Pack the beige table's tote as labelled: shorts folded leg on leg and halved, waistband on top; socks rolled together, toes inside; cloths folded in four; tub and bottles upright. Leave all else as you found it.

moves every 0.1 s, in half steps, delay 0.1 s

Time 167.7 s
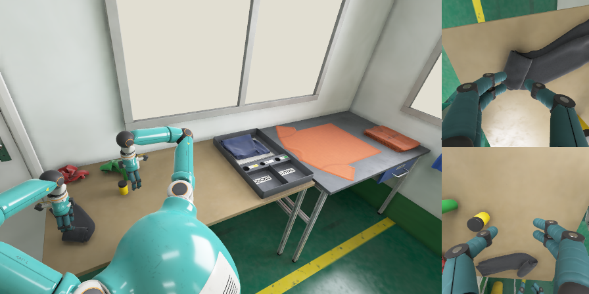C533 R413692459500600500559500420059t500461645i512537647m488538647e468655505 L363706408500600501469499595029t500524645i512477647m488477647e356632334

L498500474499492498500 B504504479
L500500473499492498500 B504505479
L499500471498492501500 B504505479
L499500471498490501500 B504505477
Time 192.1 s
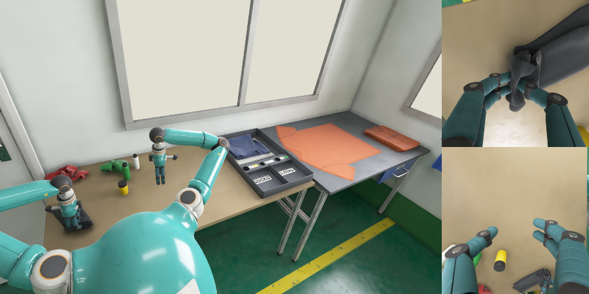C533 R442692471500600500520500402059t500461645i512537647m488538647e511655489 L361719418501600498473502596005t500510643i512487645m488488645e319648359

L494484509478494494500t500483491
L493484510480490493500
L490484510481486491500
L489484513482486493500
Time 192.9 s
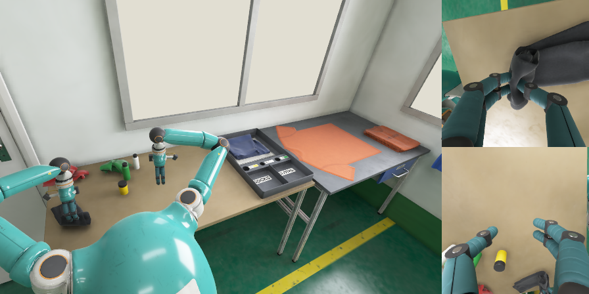C533 R442692471500600500520500402059t500461645i512537647m488538647e511655489 L357713422515594470460534585005t500510642i512488645m488488645e323649372

L486498515484486492500e508506524
L485502513486484491500e504514522
L485500516489482491500
L485502516489482491500
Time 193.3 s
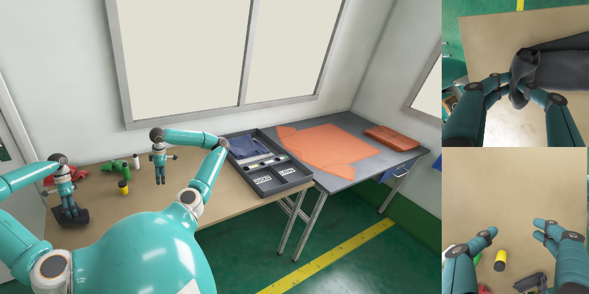C533 R442692471500600500520500402059t500461645i512537647m488538647e511655489 L354712425525588461454547575005t500510642i512487645m488488645e324651377

L483504515486484491500
L482504516486482491500
L482504516487482492500
L482504513489482491500
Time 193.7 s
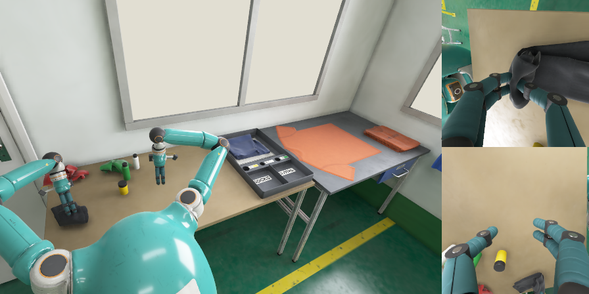C533 R442692471500600500520500402059t500461645i512537647m488538647e511655489 L351712429537582456448557563004t500510642i512488645m488488645e325656381

L482508513490482490500
L481514514491480491500
L481522514492480493500
L482526513492480493500
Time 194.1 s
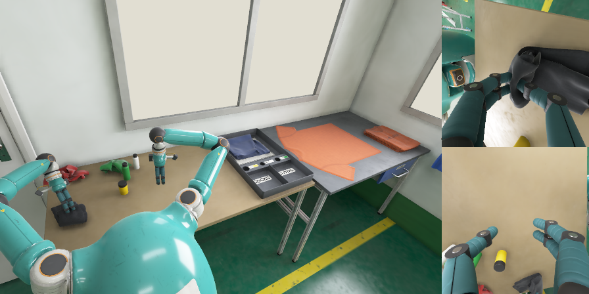C533 R442692471500600500520500402059t500461645i512537647m488538647e511655489 L347714432549576456444565550004t500510642i512488645m488489645e325661384

L486522508495484494500
L491514504498490497500
L495506504499496498500
hold
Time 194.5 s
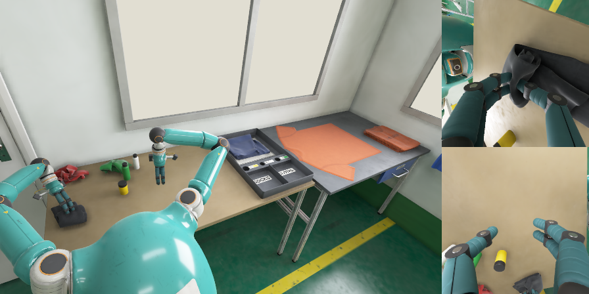C533 R442692471500600500520500402059t500461645i512537647m488538647e511655489 L345718434556572459442569542004t500510642i512488645m488489645e325665385

hold
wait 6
Lt500486493i500514494m500512495
L502500499t500495498i500506498m500505498
Lt500506502i500497501m500497501
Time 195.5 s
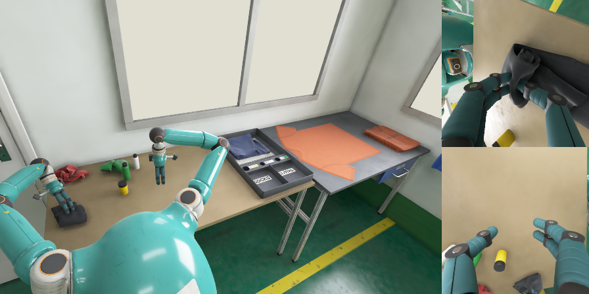C533 R442692471500600500520500402059t500461645i512537647m488538647e511655489 L345718434556572459442569542005t500510643i512488645m488488645e325665385

Lt500509503i500495501m500494501
Lt500509503i500495501m500494502
Lm500496501
Lt500505500i500496500m500496500
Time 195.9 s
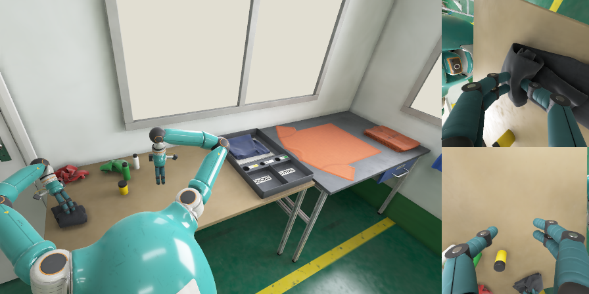C533 R442692471500600500520500402059t500461645i512537647m488538647e511655489 L345718434556572459442569542020t500520646i512483647m488482647e324665385

Lt500502500
Li500498500m500498500
L502498499i500499500
Lt500502500i500498500m500498500
Lm500498500
Li500498500
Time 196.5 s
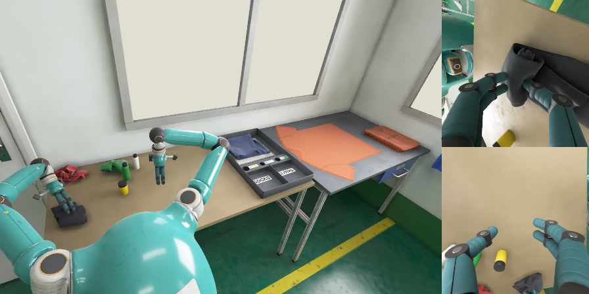C533 R442692471500600500520500402059t500461645i512537647m488538647e511655489 L345718434556572459442569542027t500523646i512479647m488478647e324665385

hold
L500500500501500502500
L498502501505500506500i500499500m500499500
L495502504508500511500
L491502504511500515500
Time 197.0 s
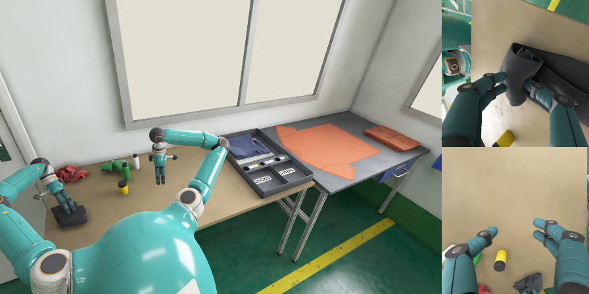C533 R442692471500600500520500402059t500461645i512537647m488538647e511655489 L344719434552577462438564545028t500523646i512478647m488478647e324663384

L491504504512500516500t500501500m500499500
L492504506512500516500
L492500506513500518500
L492498506513500518500i500499500
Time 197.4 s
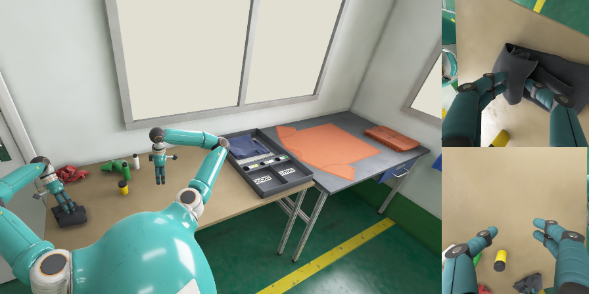C533 R442692471500600500520500402059t500461645i512537647m488538647e511655489 L342719436541586470430551551030t500524646i512477647m488477647e323659380

L490498507513500518500t500501500e499476486
L488498507510500517500e502476486
L490496507512500516500
L492496506513500518500m500499500
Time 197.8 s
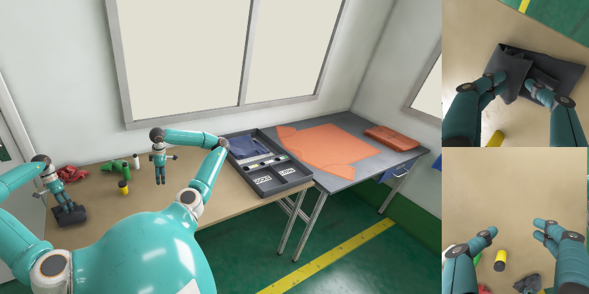C533 R442692471500600500520500402059t500461645i512537647m488538647e511655489 L340719437531592477425538554031t500525646i512476647m488477647e323654377

L495494504513500518500
L498492501512500516500
L503480498512500516500
L506468495513500518500
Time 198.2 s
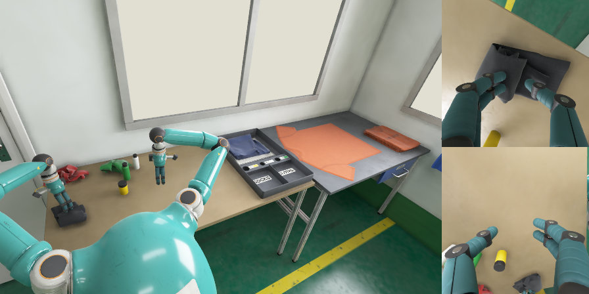C533 R442692471500600500520500402059t500461645i512537647m488538647e511655489 L339716438517598488421521558031t500525646i512476647m488476647e322650372

L510462493513500518500
L514460492512500516500i500499500
L522466486511500515500t500501500
L533472478508502511500
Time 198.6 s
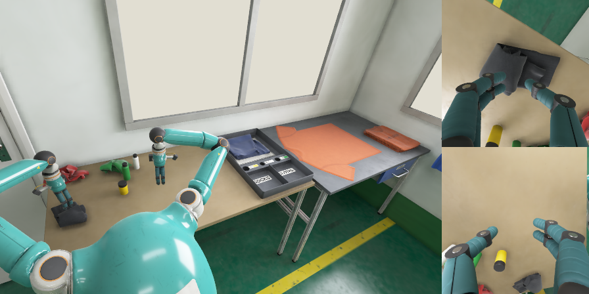C533 R442692471500600500520500402059t500461645i512537647m488538647e511655489 L343708435505600497420505559032t500525646i512476647m488476647e323643365

L540480470506504508500m500499500
L542486469504504505500e506476478
L538490474502504503500e507480485
L527494483
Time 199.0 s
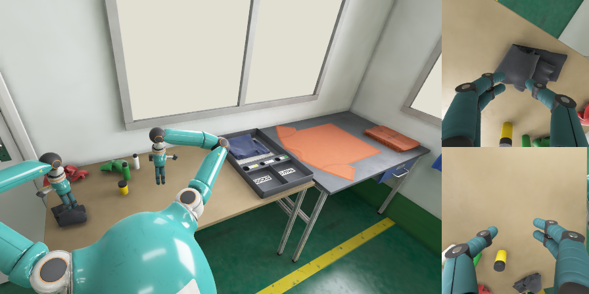C533 R442692471500600500520500402059t500461645i512537647m488538647e511655489 L351705430500600500421500561033t500526646i512476647m488475647e324639360

L513498491
L505500496500500500500
hold
hold
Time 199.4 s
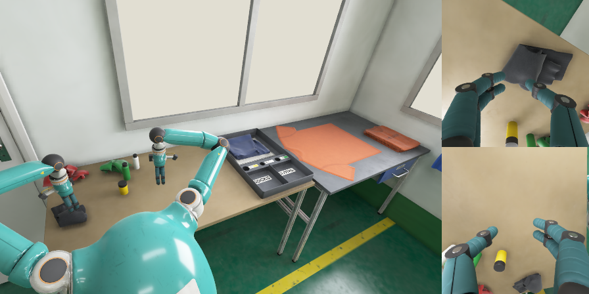C533 R442692471500600500520500402059t500461645i512537647m488538647e511655489 L353705428500600500421500562033t500526646i512476647m488475647e324638360

L495504504504502505500t500503500i500497500m500498500
L490508507507504510500t500504500i500496500m500497500
L490510507507504510500t500504500i500495500m500496500
L490510507509504509500i500497500
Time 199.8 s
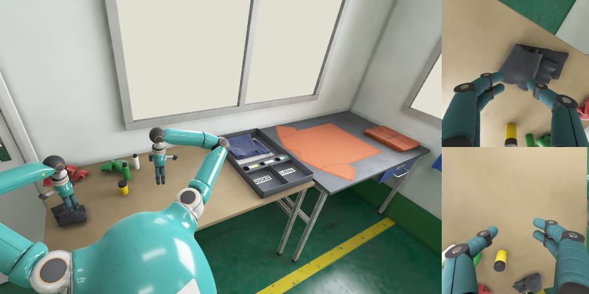C533 R442692471500600500520500402059t500461645i512537647m488538647e511655489 L351706430495600504423493563039t500529646i512472647m488473647e324639360

L490510507510506510500t500504500i500496500m500496500
L490510507508506511500m500496500
L490510507507504510500t500505500i500496500m500495500
L490510507509504509500t500503500
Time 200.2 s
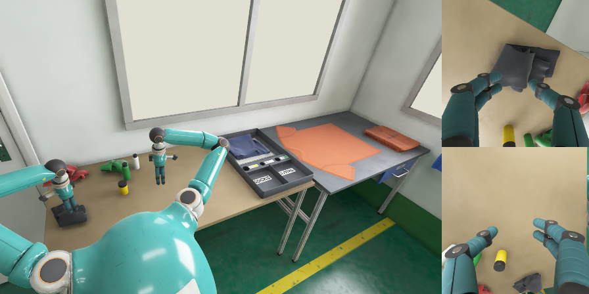C533 R442692471500600500520500402059t500461645i512537647m488538647e511655489 L349709431488599511426483565047t500533646i512469647m488468647e323639359

L490510507510504510500t500504500i500495500m500495500
L491510504508504511500t500503500
L489510505507504510500t500505500i500495500m500495500
L490512507509504509500m500497500
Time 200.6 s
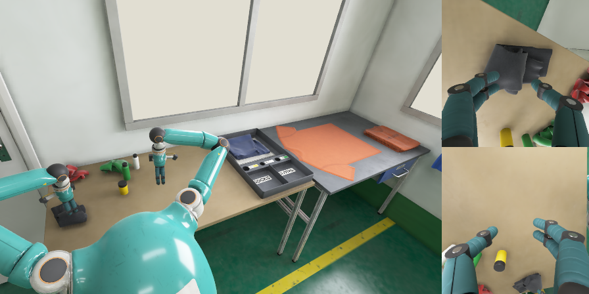C533 R442692471500600500520500402059t500461645i512537647m488538647e511655489 L346711433481596518430473566056t500537646i512464647m488464647e323640358

L490510507510504510500t500505500i500495500m500496500
L492510506508506511500
L495514504507504510500
L500516500509500509500m500498500
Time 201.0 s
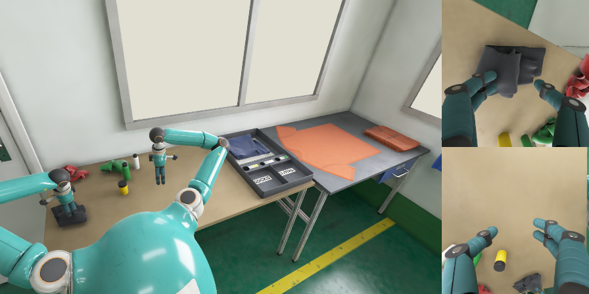C533 R442692471500600500520500402059t500461645i512537647m488538647e511655489 L344714435473593526435463566064t500541646i512460647m488460647e322641358

L500516497510500510500
L500518497510500510500e501498502
L502518499509500509500
L503516500509500509500
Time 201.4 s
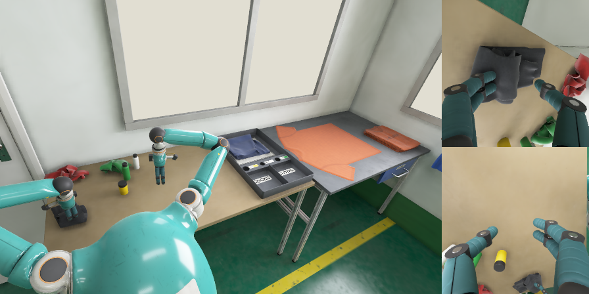C533 R442692471500600500520500402059t500461645i512537647m488538647e511655489 L344717434467589533438454563065t500542646i512460647m488460647e322641358

L502512499510500510500t500496500i500503500m500503500
L499510498509500509500t500497500m500503500
L499510498509500509500t500495499i500504500m500503500
L498510501509500509500t500487498i500509499m500509499
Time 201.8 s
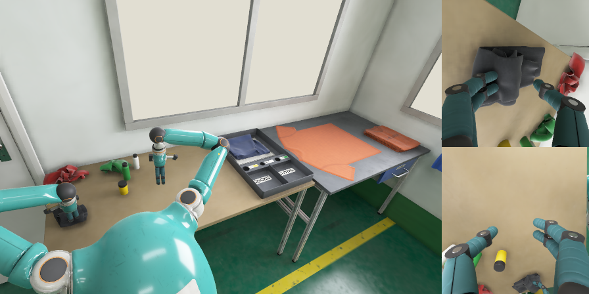C533 R442692471500600500520500402059t500461645i512537647m488538647e511655489 L345718434462584538441446560057t500539646i512464646m488465646e322642359

L498512501507500510500t500498500i500501500m500500501
L497512500507500510500t500492499i500506499m500505500
L499510498506500505500t500499501i500501501m500500501
L497510500504500505500t500494499i500503500m500502500
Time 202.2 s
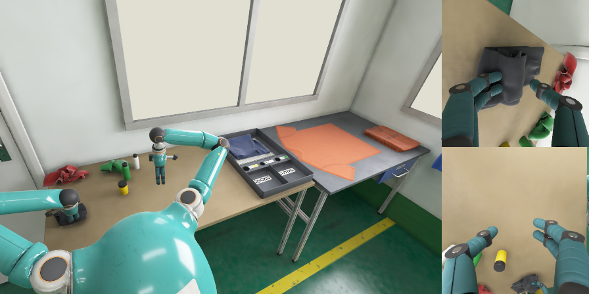C533 R442692471500600500520500402059t500461645i512537647m488538647e511655489 L345719434458580543444440557041t500531645i512472645m488473645e322643360

L498508501504500505500t500499501i500501502m500499502
L498508501t500495499i500502500m500501501
L497510500502500503500t500488497i500507499m500506499
L497510500504498505500t500496501i500503501m500501502
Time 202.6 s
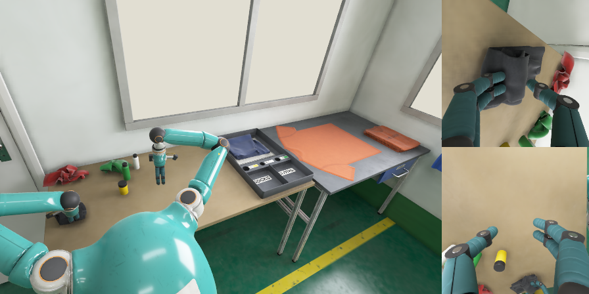C533 R442692471500600500520500402059t500461645i512537647m488538647e511655489 L345720434455577545446436555026t500523644i512479645m488480644e321644361

Lt500498501m500499502
L498506501502500503500t500497500i500502501m500501501
L498508501502500503500t500485495i500510498m500509498
L497508500502500503500t500478491i500515495m500514496
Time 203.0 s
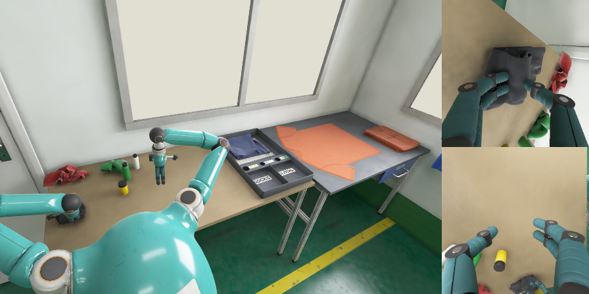C533 R442692471500600500520500402059t500461645i512537647m488538647e511655489 L344721435454575547447434553017t500518644i512483645m488485644e321645363

L497506500t500484494i500511496m500510497
Lt500494499i500505499m500505500
Lt500503503i500500502m500499502
Lt500505504i500498503m500498503
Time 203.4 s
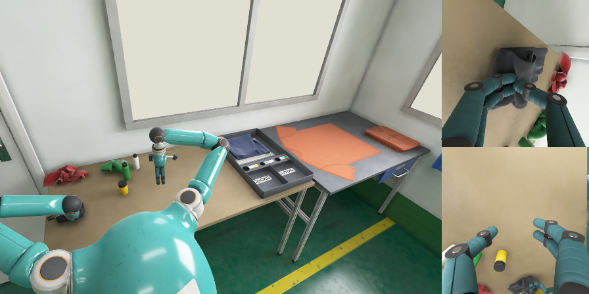C533 R442692471500600500520500402059t500461645i512537647m488538647e511655489 L344722435453575547447434553000t500507641i512492643m488493643e321645363

Lt500505503i500497502m500497502
Lt500504503i500497502m500497502
Lt500503502
Lt500503502m500497502
Li500498501
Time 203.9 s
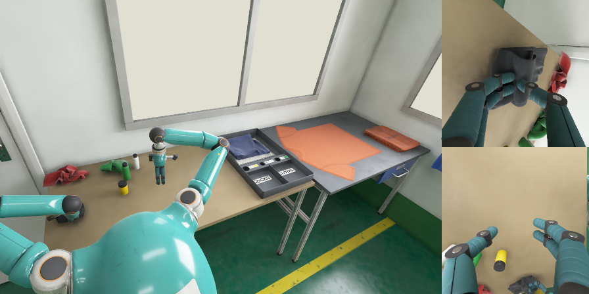C533 R442692471500600500520500402059t500461645i512537647m488538647e511655489 L344722435453575547447433553005t500513645i512490645m488491645e321645363

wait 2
L498500501501500502500
L497498502t500502501i500497501m500496501
L497498502501500502500t500506501i500493501m500492501e504494502
L498498504502500503500t500505501i500494501
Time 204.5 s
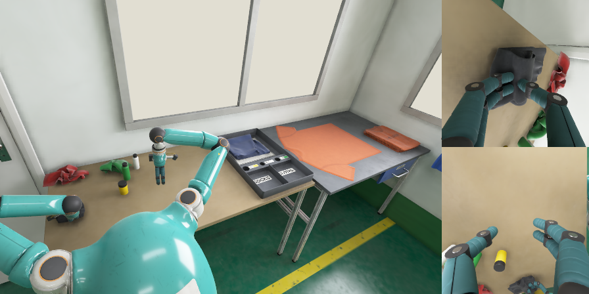C533 R442692471500600500520500402059t500461645i512537647m488538647e511655489 L344721435452574548448433552009t500514645i512488646m488489646e322645363

L498498504t500509500i500489501m500488501
L497498502501500502500t500503500i500493501m500491501
L497496502503500500500t500508500i500487500m500485501
L497496502503500500500t500503500i500491500m500488501
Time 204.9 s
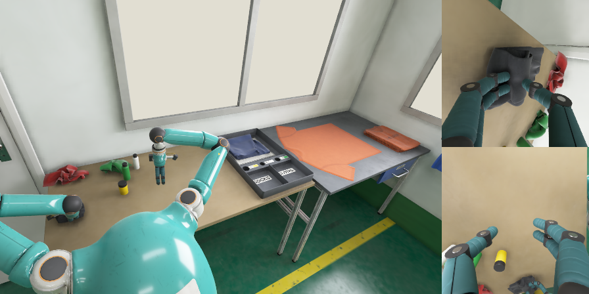C533 R442692471500600500520500402059t500461645i512537647m488538647e511655489 L343720435451573549449431552022t500521646i512481646m488482646e322644363

L497498502502500503500t500507500i500486500m500484501
L498498504t500504500
L498498501501500502500t500507500i500487500m500485500
L498498501501500502500i500489500m500486500
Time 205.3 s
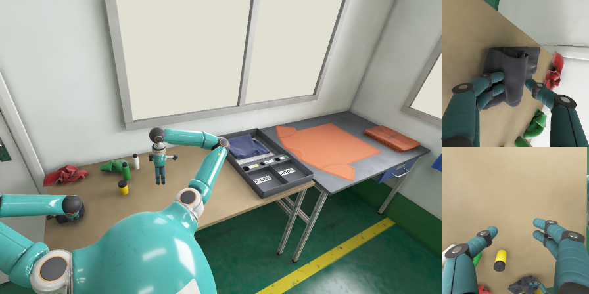C533 R442692471500600500520500402059t500461645i512537647m488538647e511655489 L343719436450571550450430550039t500527646i512470646m488472646e322644363

L497500502501500502500t500506500i500488500m500485500
L497500502t500506500i500490500m500486500
L495502504494500495500i500491500m500487501
L494506505489500488500t500505500i500491500m500486500
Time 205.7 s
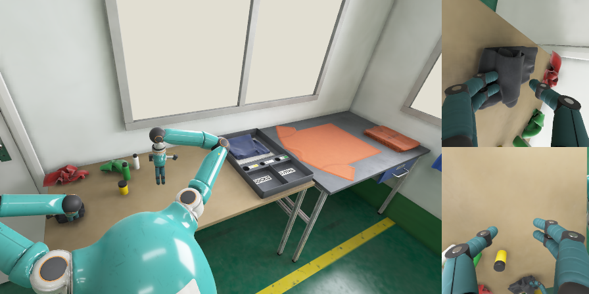C533 R442692471500600500520500402059t500461645i512537647m488538647e511655489 L342718437450571550450429550054t500534646i512462646m488464645e322644362

L492506506487500485500m500487501
L492506506484500485500t500505500i500492501m500486501
L493508508483500483500
L493508508484500485500t500505500i500492501m500486501e503494500
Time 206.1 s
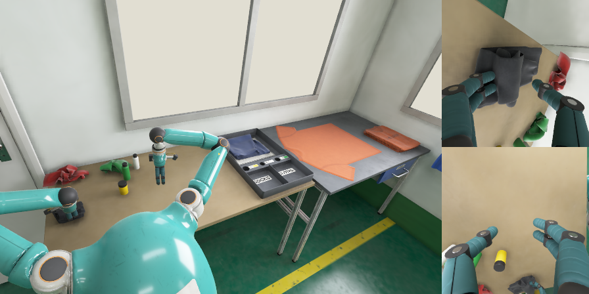C533 R442692471500600500520500402059t500461645i512537647m488538647e511655489 L341718438458581542443441557063t500539646i512457646m488459646e322643360

L492508506484500485500m500487500e504492502
L492510506484500485500t500501500i500500501m500496501
L494512505484500485500t500495500i500503500m500503500
L495514504483500483500t500498500i500503500m500503500
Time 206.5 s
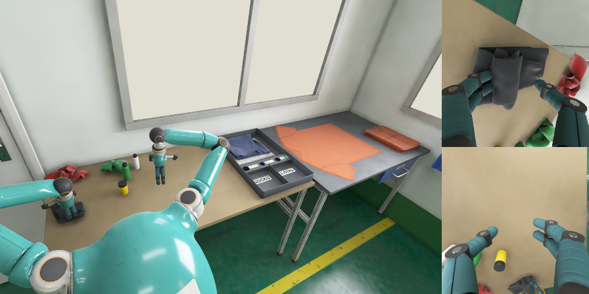C533 R442692471500600500520500402059t500461645i512537647m488538647e511655489 L339719440470591530436458564068t500541646i512456647m488456647e322642361

L495514504484500482500i500504500m500505500
L495512504485500483500t500498500i500502500m500502500
L495512504484500485500t500495499i500503500m500503500
L495512504484500485500t500496500i500505500m500505501
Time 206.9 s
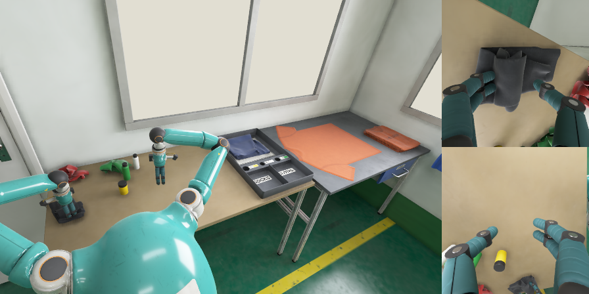C533 R442692471500600500520500402059t500461645i512537647m488538647e511655489 L339721440481596519432473568062t500539646i512459647m488460646e322644363

L497510502t500498500i500505500
Lt500497500i500505500m500505500
L499506498i500505500m500505500
Li500501500m500501500
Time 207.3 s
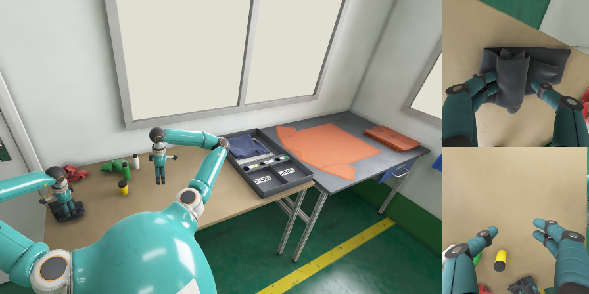C533 R442692471500600500520500402059t500461645i512537647m488538647e511655489 L339722440486598514431481569053t500535645i512464646m488465646e322645365

L500506500501500502500t500495499i500503500m500503500
L500506500t500495500i500505500m500504501
L499506498502500503500
L499506498t500496501i500505501m500504501
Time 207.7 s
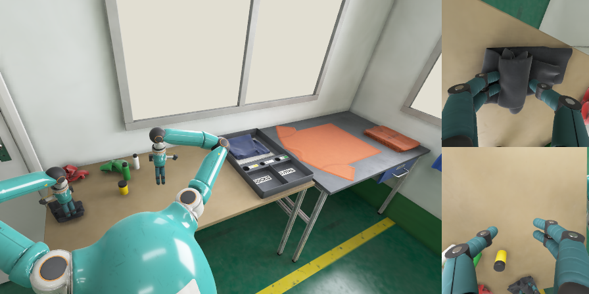C533 R442692471500600500520500402059t500461645i512537647m488538647e511655489 L339722440486598514431480569044t500530645i512469646m488469646e322645364

Lt500496500i500504500m500504500
L497506500501500502500t500495500i500504500m500504500
L499506498t500495500i500505500m500504501
L499506498501500502500t500495500m500503501
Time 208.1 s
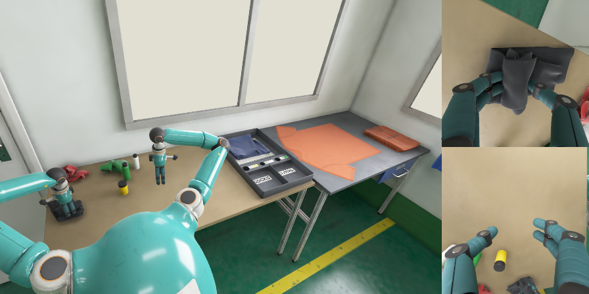C533 R442692471500600500520500402059t500461645i512537647m488538647e511655489 L339723440485598515431478569034t500525645i512474646m488474646e322645364

Lt500497500i500504500m500503501
Lt500499500i500500501m500499501
Lt500496499i500503500m500502500
Lt500495499m500502500
Li500503499
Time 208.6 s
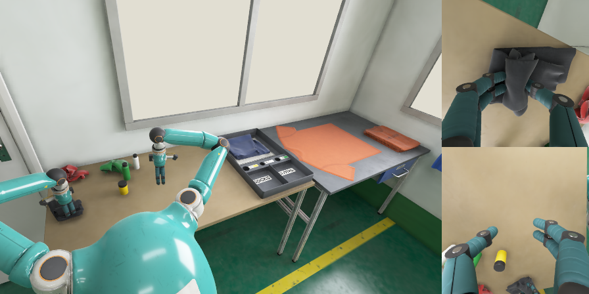C533 R442692471500600500520500402059t500461645i512537647m488538647e511655489 L339723440485598516431478569026t500521645i512478646m488478646e322645364

Li500503499m500502500
L500504500t500497499m500502500
Lt500498500m500501500
Lt500499500i500500501
L497502500496500498500m500499501
L499498498492500493500t500500501
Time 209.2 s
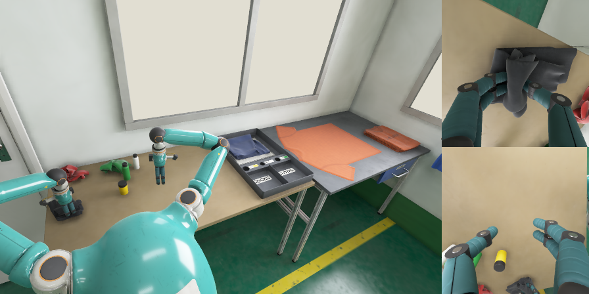C533 R442692471500600500520500402059t500461645i512537647m488538647e511655489 L339723440485598515431478569021t500518645i512480646m488481646e322645364

L500496500488500487500
L500494500483500483500
L502492499481500481500i500501500m500501500
L503492498483500483500
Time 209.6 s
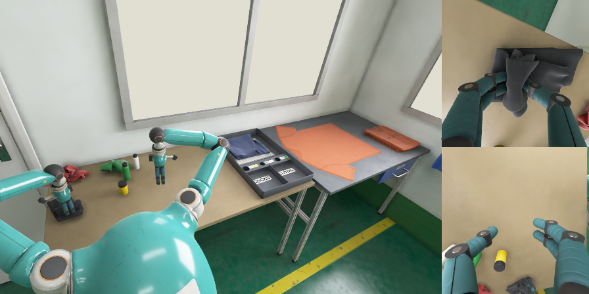C533 R442692471500600500520500402059t500461645i512537647m488538647e511655489 L340722439495600505430493571022t500519646i512479647m488479646e322647367

L502492496483500483500e505504521
L503494498481500481500e507504522
L503494498481500481500
L502496496481500481500
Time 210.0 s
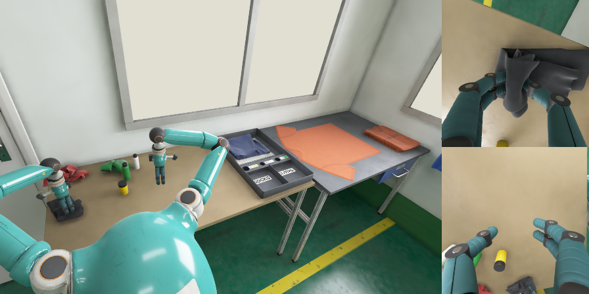C533 R442692471500600500520500402059t500461645i512537647m488538647e511655489 L341720438509599491430513570021t500518646i512480647m488480646e323648372

L502496496483500483500
L505496496483500483500
L506498495481500481500
L505498494481500481500
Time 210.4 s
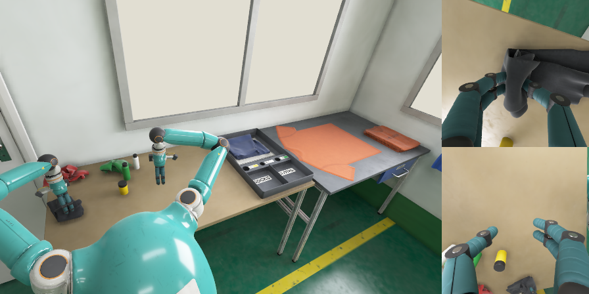C533 R442692471500600500520500402059t500461645i512537647m488538647e511655489 L342719437522595477433532567021t500518646i512480647m488480646e324652378

L505500494483500483500
L506500495483500483500
L506500495481500481500
L506502495481500481500
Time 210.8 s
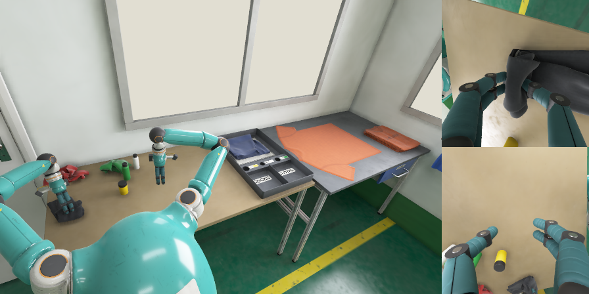C533 R442692471500600500520500402059t500461645i512537647m488538647e511655489 L343718435535587464439550561021t500518646i512480647m488480646e325657383

L504504495481500481500
L504502495483500483500
L505504496483500483500
L505504496481500481500
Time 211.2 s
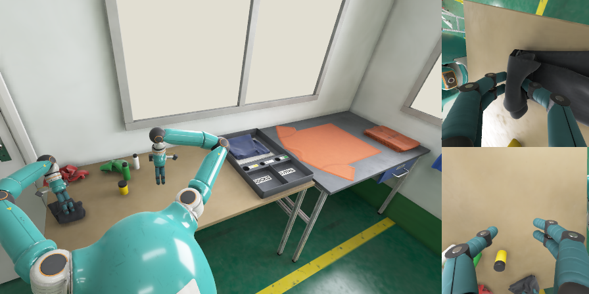C533 R442692471500600500520500402059t500461645i512537647m488538647e511655489 L345719434547574452448567552021t500518646i512480647m488480646e328663389

L504506495484500482500e512524523
Re500500500 L505506494487500485500e522502531
Re500500500 L506506495485500486500e538480542
Re500500500 L508506497487502489500i500501500e550472548
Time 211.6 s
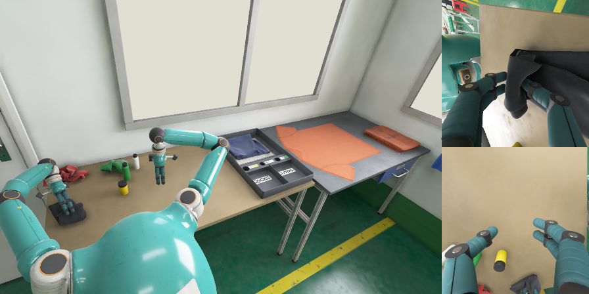C533 R442692471500600500520500402059t500461645i512537647m488538647e511655489 L346720433556561444457579543021t500518646i512480647m488480646e333664397

L500502500494500495500e551470542
L496498501e537476527
Lm500501500e523486518
L499500498499500498500
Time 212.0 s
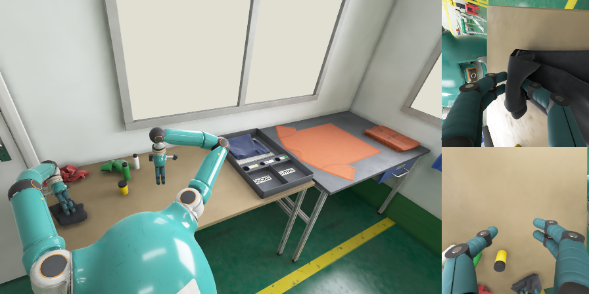C533 R442692471500600500520500402059t500461645i512537647m488538647e511655489 L346720433558558442459582541021t500518646i512481647m488480646e341659403

L500500497t500499500
L500502497
hold
Li500501500
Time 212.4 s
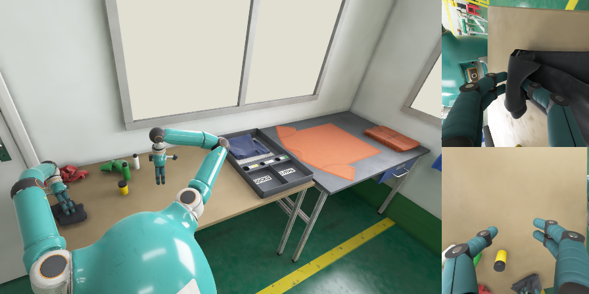C533 R442692471500600500520500402059t500461645i512537647m488538647e511655489 L346720432558557442460582540020t500517646i512481647m488481647e342659403

Lm500501500
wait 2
L498500501502500503500t500501500
L497500502505500506500t500504500i500498500m500498500
L497500502508500507500t500506500i500497500m500497500e493484488
L500498503508500507500t500507500i500495500m500495500
